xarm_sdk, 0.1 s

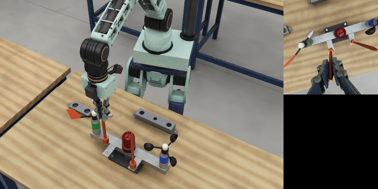R 599 -72 296, 0 0 -100, 31 95 0, 10. Base. Camera 1316 259 1173, -68 -18 -71, -25 97 0
arm.set_servo_cartesian([599.4, -71.6, 296.4, -179.9, -0.2, 162.1])
arm.set_gripper_position(64)
base.move(0.0, 0.0, 0.0)

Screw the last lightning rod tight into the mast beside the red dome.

arm.set_servo_cartesian([600.4, -71.4, 261.4, -180.1, 0.2, 170.1])
arm.set_gripper_position(0)
